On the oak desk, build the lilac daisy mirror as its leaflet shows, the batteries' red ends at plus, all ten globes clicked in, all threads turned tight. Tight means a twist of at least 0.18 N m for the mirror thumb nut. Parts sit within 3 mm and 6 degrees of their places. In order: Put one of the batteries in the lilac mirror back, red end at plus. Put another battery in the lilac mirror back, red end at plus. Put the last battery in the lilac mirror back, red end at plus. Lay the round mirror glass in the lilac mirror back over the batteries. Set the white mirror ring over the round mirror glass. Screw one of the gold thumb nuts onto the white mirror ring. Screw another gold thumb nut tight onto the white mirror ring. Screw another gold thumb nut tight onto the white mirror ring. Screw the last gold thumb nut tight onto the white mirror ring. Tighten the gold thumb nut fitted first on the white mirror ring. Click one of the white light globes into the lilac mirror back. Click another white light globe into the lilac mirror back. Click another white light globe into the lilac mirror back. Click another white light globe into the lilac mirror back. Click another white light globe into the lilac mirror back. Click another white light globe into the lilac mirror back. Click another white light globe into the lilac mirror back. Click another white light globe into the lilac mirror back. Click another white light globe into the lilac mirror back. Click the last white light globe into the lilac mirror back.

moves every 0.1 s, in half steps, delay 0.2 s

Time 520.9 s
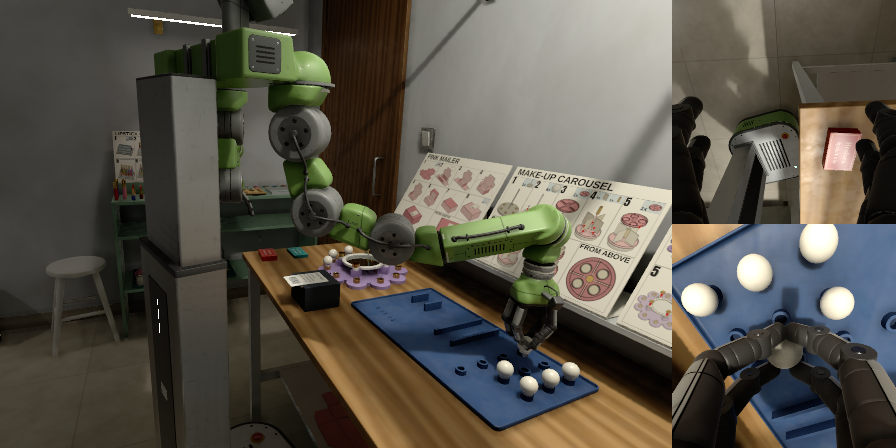C515 R607610454501600500400501493000t519496645i518508646m482512647r482489647e531561467 L402596654500600500594500533126t518574647i518426647m482426647r482574647e415558583

R446478598501494502500
R443492601501494502500e451500537 Le500502500
R443498601501494502500
R442500599501494502500
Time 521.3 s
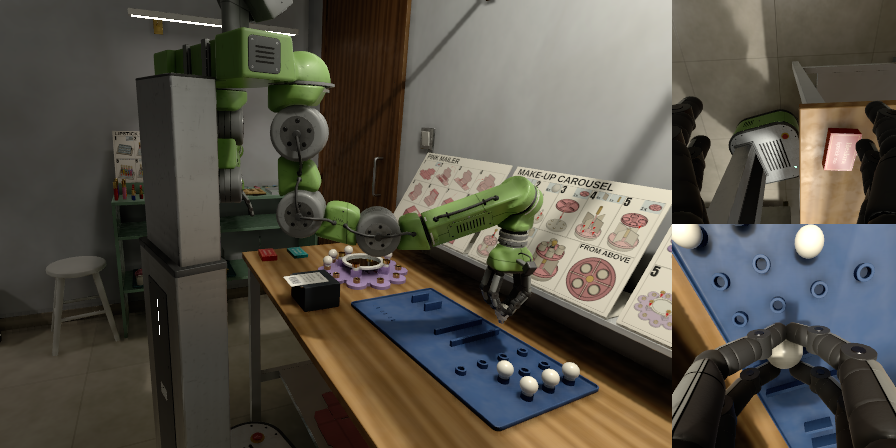C515 R597600471501600500401501488000t519496645i518508646m482512646r482489647e523560474 L402596655500600500594500533126t518574647i518426647m482426647r482574647e415558583

R441502597501494502500
R439500599501494502500
R438500597500494503500
R437500595501494502500
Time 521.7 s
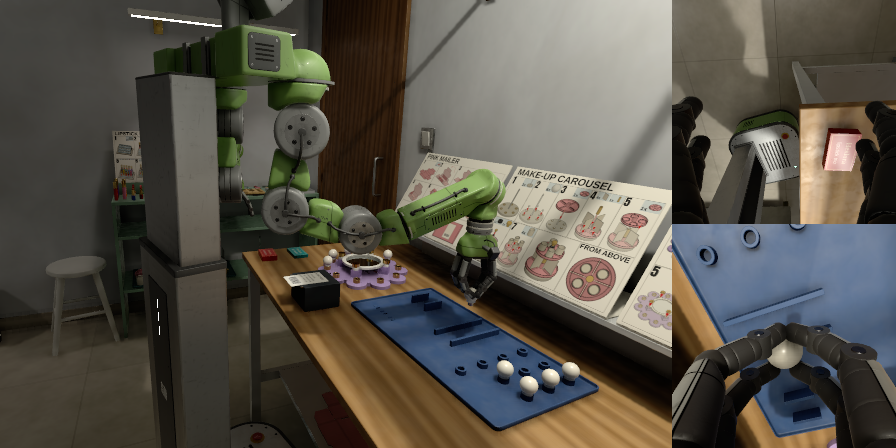C515 R586600492501600500401501484000t519496645i518508646m482512646r482489647e513561480 L402596655500600500594500533126t518574647i518426647m482426647r482574647e415558583

R436500594501494502500
R432500592501494502500
R430500590501494502500
R429500589501494502500
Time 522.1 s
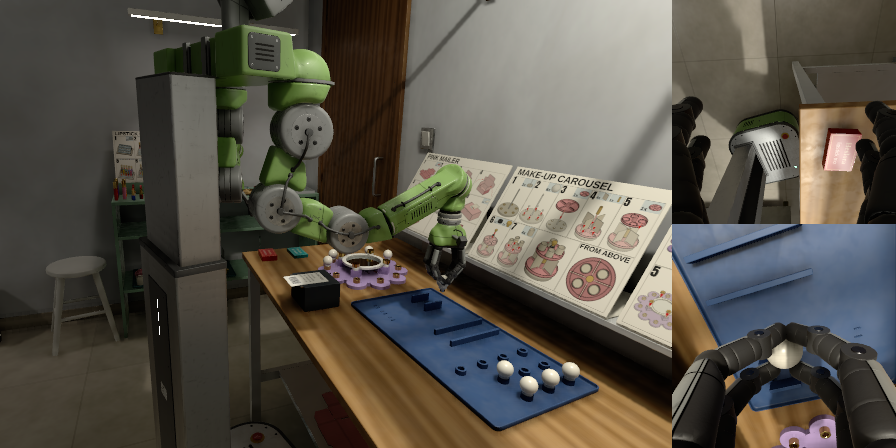C515 R573600512501600499402501480000t519496645i518508646m482512646r482489647e505563485 L402596655500600500594500533126t518574647i518426647m482426647r482574647e415558583

R428500587502494503500
R425500587502492503500
R423500583501492502500
R421500582503494500500
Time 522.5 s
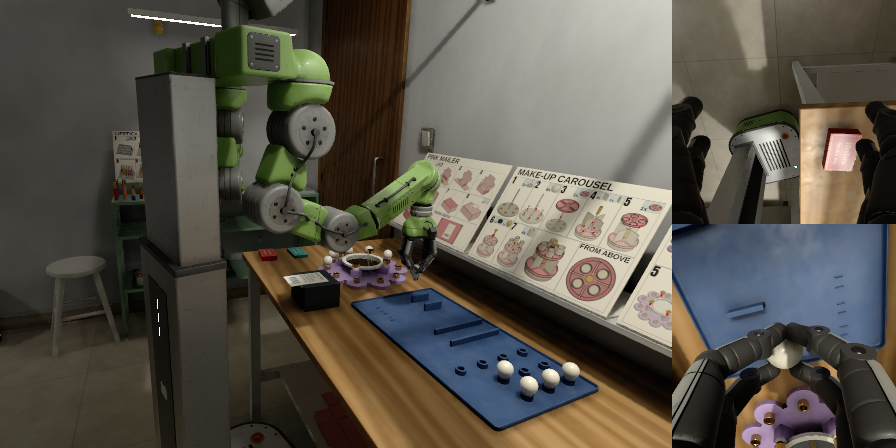C515 R558600530501600499403500476000t519496645i518508646m482512646r482489647e499564488 L402596655500600500594500533126t518574647i518426647m482426647r482574647e415558583

R419500579503494500500
R417500576501494502500
R415498574501494502500
R414498572501494502500
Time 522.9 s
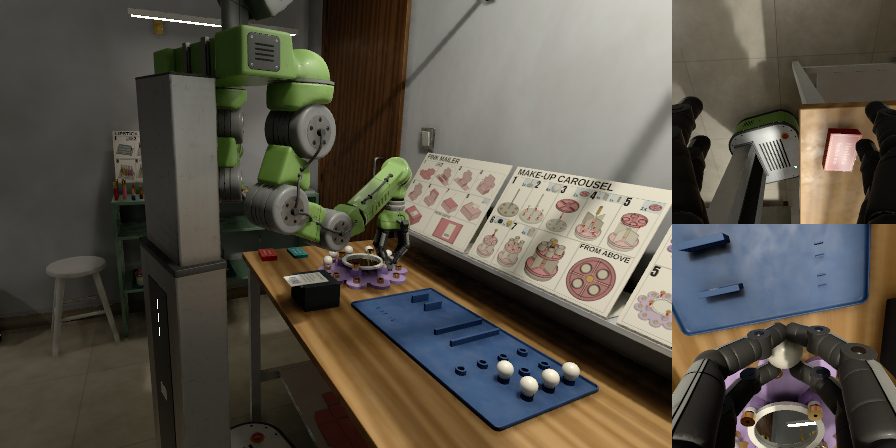C515 R542600548501600499404501471000t519496645i518508646m482512646r482489647e496565493 L402596655500600500594500533126t518574647i518426647m482426647r482574647e415558583

R414498572501492502500
R416502571501492502500
R417506570503494500500
R422512566503494500500
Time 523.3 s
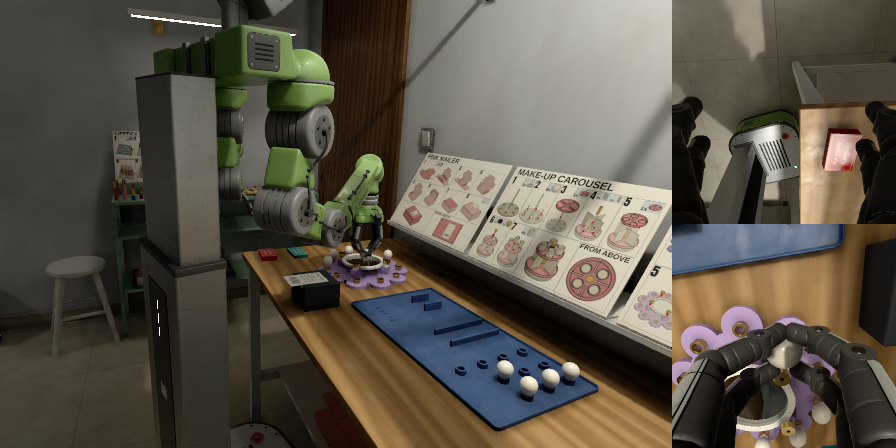C515 R525600563501600499406500467000t519496645i518508646m482512646r482489647e493565499 L402596655500600500594500533126t518574647i518426647m482426647r482574647e415558583

R431518557
R450524540501496502500
R471526522
R489520508
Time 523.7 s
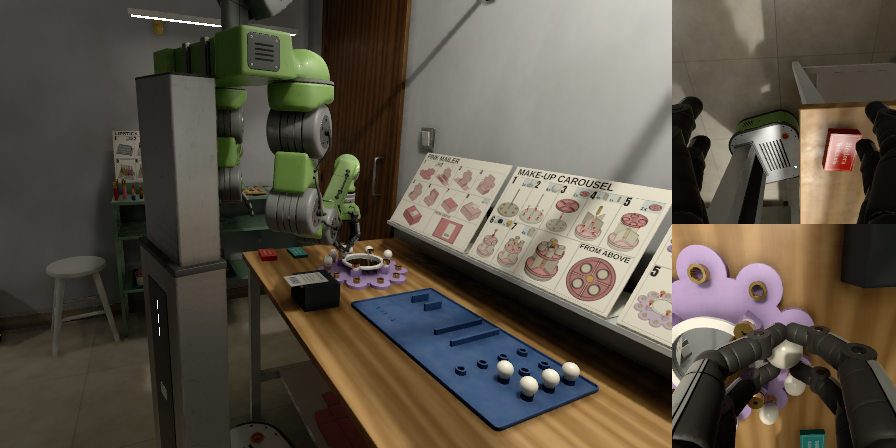C515 R509603577501600499407500463000t519496645i518508646m482512646r482489647e490567508 L402596655500600500594500533126t518574647i518426647m482426647r482574647e415558583

R496510501t500507497i500487494m500486494r500516493
hold
hold
hold
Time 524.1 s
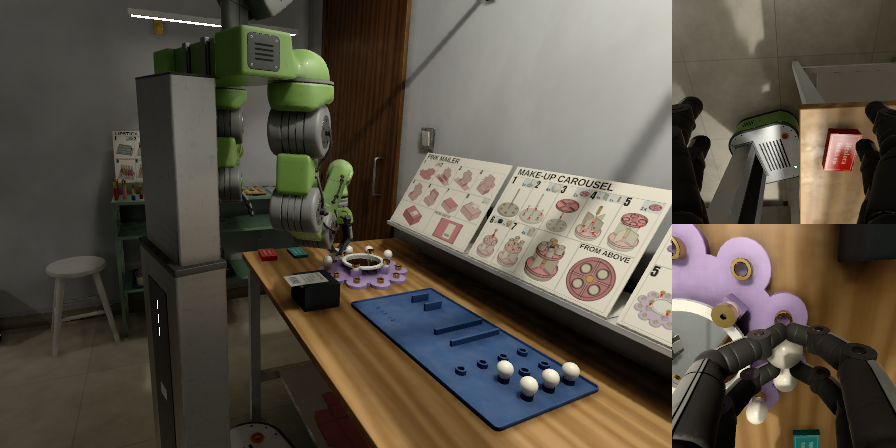C515 R505607580500600499407500462000t519496645i518508646m482512646r482489647e489571510 L402596655500600500594500533126t518574647i518426647m482426647r482574647e415558583

hold
hold
hold
R502498496
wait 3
